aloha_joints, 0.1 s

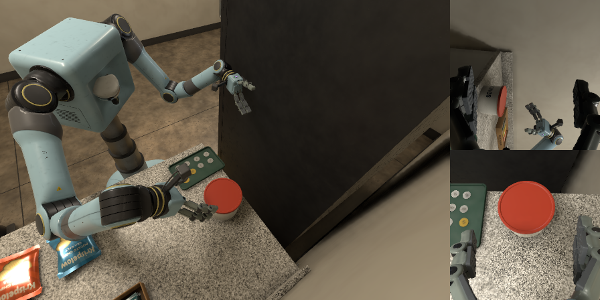R joints 43 47 95 81 -96 149, 560 -366 1090, 47 55 -69, 76 -65 0, 104. L joints 33 0 98 58 -63 49, 651 70 1083, 66 -75 -8, 7 -5 100, 104. Torso joints 407. Camera 658 -615 1633, -9 61 -79, 98 19 4
[0.583, 0.002, 1.717, 1.008, -1.093, 0.862, 1.00, 0.744, 0.817, 1.666, 1.409, -1.668, 2.603, 1.00, 0.407]

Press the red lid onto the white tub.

done
